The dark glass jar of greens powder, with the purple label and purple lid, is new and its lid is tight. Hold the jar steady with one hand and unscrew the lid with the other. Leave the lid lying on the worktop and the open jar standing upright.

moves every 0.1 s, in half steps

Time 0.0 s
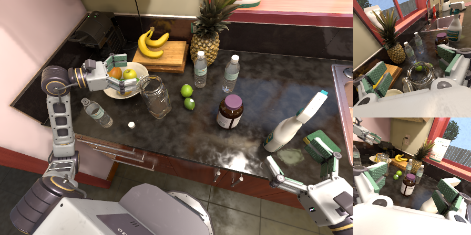C561 R558605283466513593594502534112e559688187 L449608360587531539539506408112e360672295

R499498497 L499496497
R499494497 L499492497
R501480496e502482501 L499480496e499482502
R501464496e498466499 L501464496e500466500
R499450496e502452501 L501448496e499452502
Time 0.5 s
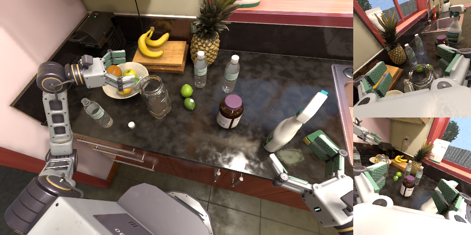C561 R558600283466513593594502534112e559684188 L449602360587531539539506408112e360668296

R499444496e509450505 L499442496e498446508
R499448497e507452504 L499448497e498452506
R501454498e501456503 L501454498e499456502
R501456498e498458499 L501458498e500458500
R501456496e498458499 L499456496e501458498
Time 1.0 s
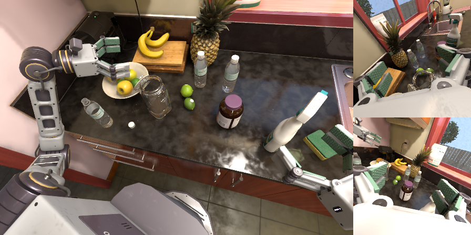C561 R558587283466513593594502534112e561671189 L449590360587531539539506408112e359656297

R499458496e496458499 L499456496e501458498
R499462496e492462498 L499460496e501460496
R499470497e487466494 L499470497e503468490
Re489482494 Le502482492
hold
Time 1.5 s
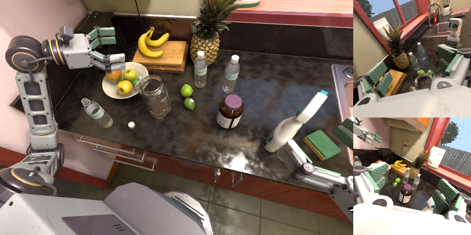C561 R558580283466513593594502534112e558662187 L449582360587531539539506408112e360647295

R501500496
L501494498
hold
R499496497 L501494496
R497498503494500504500 L509500492
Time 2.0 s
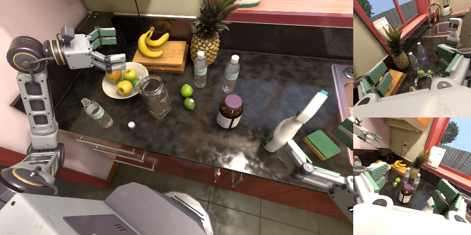C561 R558580283466513593594502534112e559663187 L449583360587531539539506408112e360647295

R494502511488502511469 L521504488
R493506527479504514500 L545514485500502500500
R488510542470506515500 L567524482
R486514554465508512500 L583532477499502497500
R485516560462508507500 L592536471499502497500
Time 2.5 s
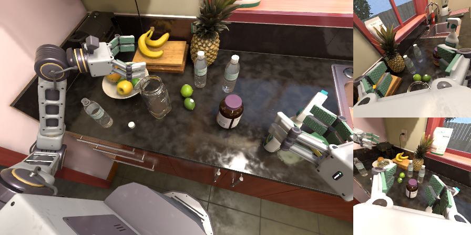C561 R555584294468532589594521526081e570655193 L465589356587531537538505408112e361647296

R483516560461508504500e559438565 L594538470e523506514
R483516560463508505500 L592538469501504498500
R480516561463510505500 L590544470499504497500
R480516561461510502500 L585550471
R481518557461510502500 L581558472499504497500
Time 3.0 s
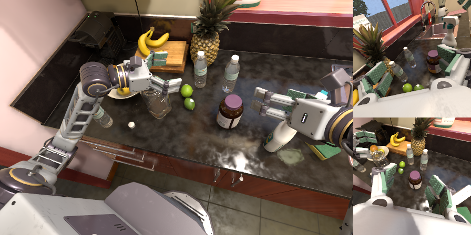C561 R550589311473561575595531509081e582638212 L489602349589530535536504407112e368650299

R482524555463512503500e513442569 L576566472
R483528551464514501500e521432553 L570572472
R484532548464514501500e526422542 L564578470498504499500
R486534544465514499500e523422539 L557584472
R486540542465516499500e514426540 L550590476499504497500
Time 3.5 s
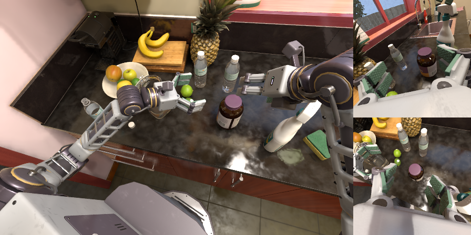C561 R546598325481583552594530486081e587620226 L507623343590530532533502406112e376658292

R487544540465516497500e505428544 L541594478
R488548538465516497500e499432542 L534598480
R489552534466518495500e486446548 L530600480498502499500
R489554532466518495500e479452550 L530598480498504499500
R488556530466518493500e478448548 L527590481
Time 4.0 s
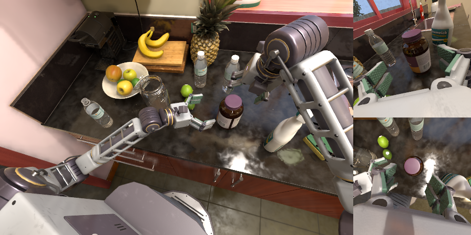C561 R543613336491597524591518462081e585604238 L517649339591529529530501405112e377663281

R491556529469518492500e473446550 L522580484500502500500
R491552527471522493500e467450550 L517558487
R493546523473526493500e460462550 L509536490
R494532517481524494500e466468539 L504514493
R497520510489518496500e477480524
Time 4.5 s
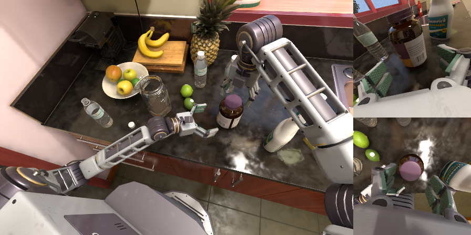C561 R541626343500600501581501442081e577592250 L520661337591529529530501405112e378665277

R499504502496510499500
R499502496500504500500
R499496496
hold
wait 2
R499496496
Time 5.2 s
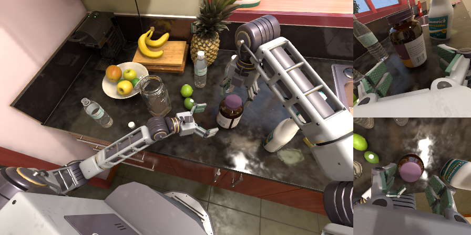C561 R541627343500600500580500439081e576591251 L520661337591529529530501405112e378665277

R497494495 L499494496
hold
R499496496
hold
hold
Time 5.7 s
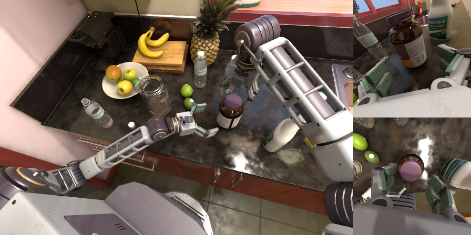C561 R541626343500600500580500440081e577591250 L520660336591529529530501405112e378665277

R499498497500516500500 L510498501
R499496497500536500500 L522498505
R501496496500558500500 L539502509499502497500
R501498496500572500500 L553504513
R501498496500580500500 L558504515500500500500
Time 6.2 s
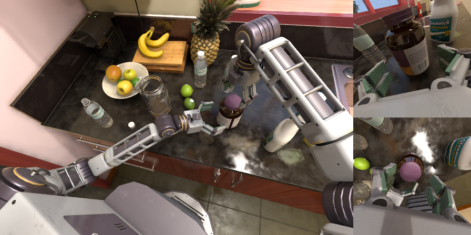C561 R541626343500600500544500410081e576591251 L530661340592528528529500404112e385666280

R499496497501582498500 L554502514
R499496496501582498500 L551502510
R499496496500582500500 L545502510
R499496496500580500500 L537502508
R499498497500566500500e496494505 L525500506
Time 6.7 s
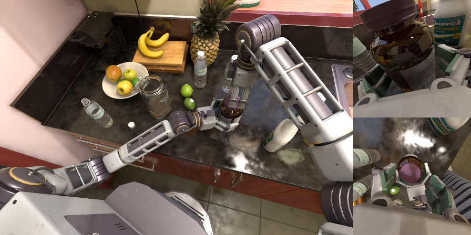C561 R541626343500600500472500404081e576593251 L542663343592528528529500404112e399668283

R499498497500548500500e499484504 L514498502
R499496497501526498500 L504498499
L501496498
hold
L499496497500500500460
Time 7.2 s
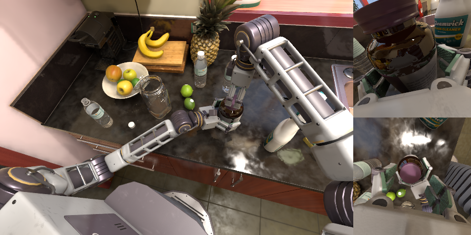C561 R541626343501600500456500410081e576591251 L543663344592528528529500404112e401668284

L499496497498500499460
L501496498500500500460
L501498498500500500460
L499498497500500500490
L499498497500500500490
L499498497500500500490
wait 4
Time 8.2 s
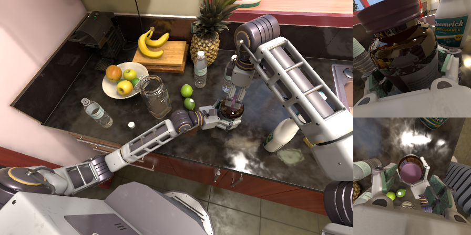C561 R541626343500600500457500410081e576591251 L544663344592528528529499404096e401668284

R501504498
R500514500
R499528502502502501500
R499536502
R499538502
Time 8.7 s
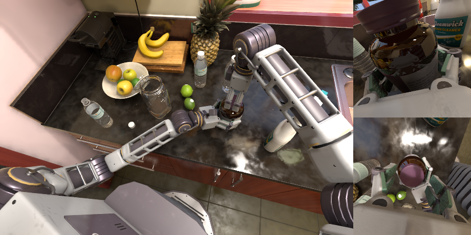C561 R541633344500600500456501410081e576593250 L543663344592528528529499404096e401668284

R499532502
R498522499499500502500
R499510497
R499502497
hold
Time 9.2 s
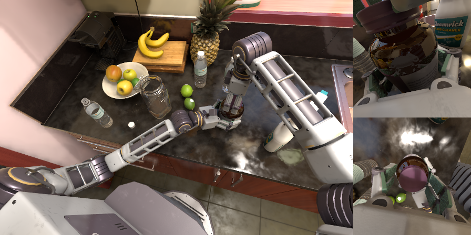C561 R541638344499600500456500410081e576596250 L543663344592528528529499404096e401668284

R499498497500500500460
R499498497500500500460
R499496497500500500460
R501496498500500500460
R500498500503500499490 L499498497
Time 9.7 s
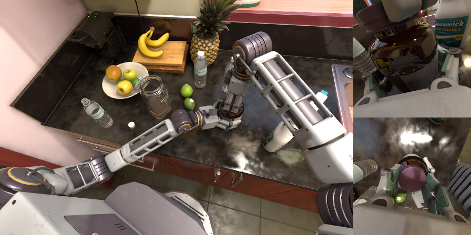C561 R541638344499600500456499410062e576596250 L544663344592528528529499404096e401668284

R501498498503500499490
R501498498501500498490
hold
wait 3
R501496498503488499500
R501496498503474499500
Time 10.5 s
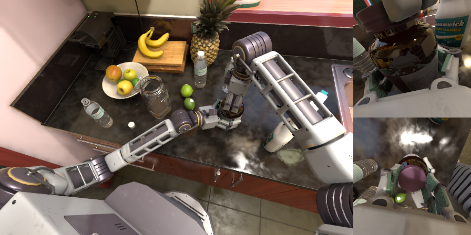C561 R541638344499600500459499409062e576596250 L544663344592528528529499404096e401668284

R501496498503458499500
R501496498502444501500
R500496500502430501500e504466499
R500496500502422501500e507446498
R501496498502418501500
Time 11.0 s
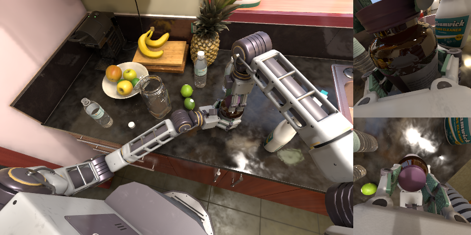C561 R541638344499600499512499401062e577589250 L544663344592528528529499404096e401668284

R501496498502416501500
R503496499502416501500
R503496499502418501500
R501496498502418501500
R501496498502416501500
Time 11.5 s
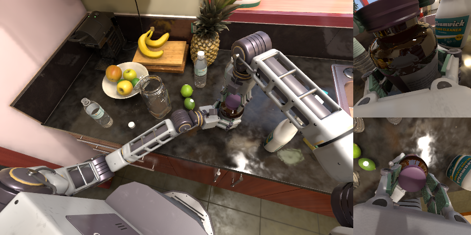C561 R541638344500600500577500437062e577587250 L544663344592528528529499404096e401668284

R501496498502416501500
R501496498501416503500
R501496498499416502500
R501496498500418500500
R501496498502418501500
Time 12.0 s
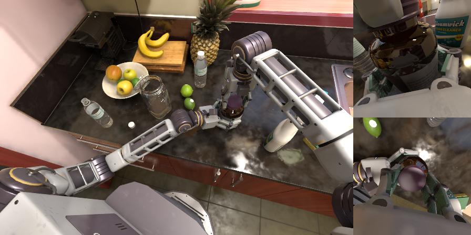C561 R541637344500600500600500509062e577587250 L544663344592529528529499404096e401668284

R501496498501416503500
R501496498499416502500
R500496500500416500500
R498496499500418500500
R501496498500418500500
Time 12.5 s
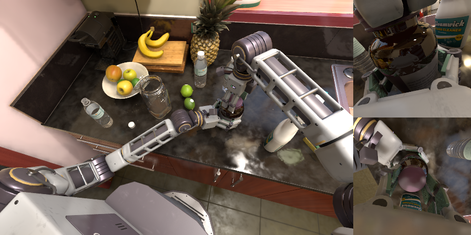C561 R541637344500600500565500576062e577587250 L544663344592529528529499404096e401668284

R501496498499416502500
R501496498499416502500
R499496497500418500500
R499496497500418500500
R501496498500416500500
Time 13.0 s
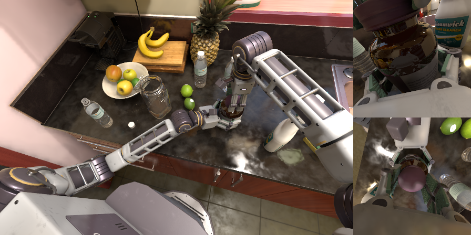C561 R541637344500600501494499600062e578586250 L544663344592528528529499404096e401668284

R501496498500416500500
R501496498500416500500
R501496498500418500500
R501496498498418499500
R499496497498416499500
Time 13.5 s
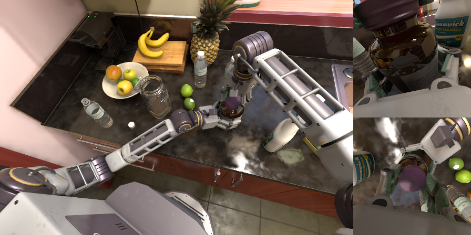C561 R541637344499600501426499567062e578586250 L544663344592529528529499404096e401668284

R499496497500420500500
R501496498500426500500
R501494498500438500500
R501492498501452498500
R501490498501468498500
